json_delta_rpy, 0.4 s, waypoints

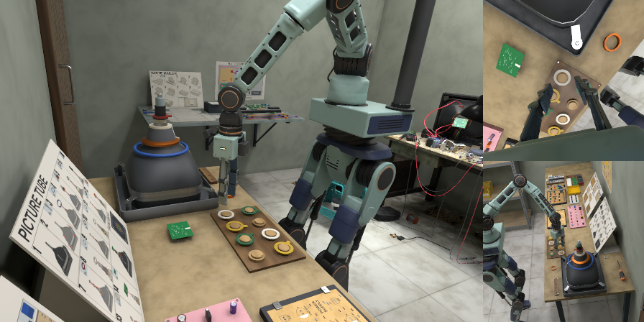R 502 63 80, -1 0 -100, -74 -67 1, 55. Base. Camera 857 801 480, -44 -83 -34, -89 45 6

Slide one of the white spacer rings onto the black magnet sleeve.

{"arm": {"position": {"x": 3.4, "y": 0.8, "z": -54.6}, "rotation": {"roll": 0.2, "pitch": -0.3, "yaw": -0.7}}, "base": {"forward": 0.1, "left": 0.0, "turn_left": 0.0}}
